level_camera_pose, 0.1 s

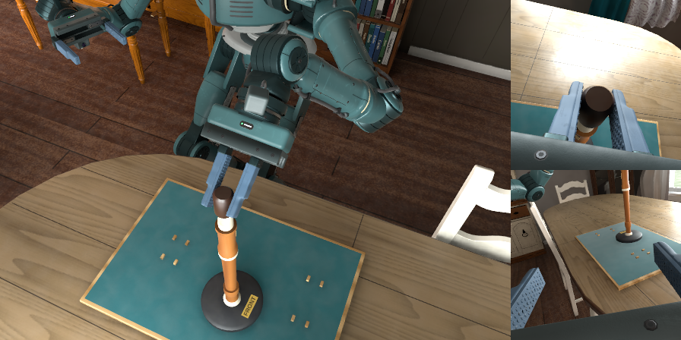R -350 596 815, 70 7 -71, -71 -7 -70, 110. L -39 473 312, -36 57 -74, -90 0 44, 27. Base. Camera 846, 1 79 62, 100 -1 0
R412649454570507429429493430110 L490618328464557426410500544027 B500500500

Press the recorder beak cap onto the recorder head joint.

L490621328464557426410500544001
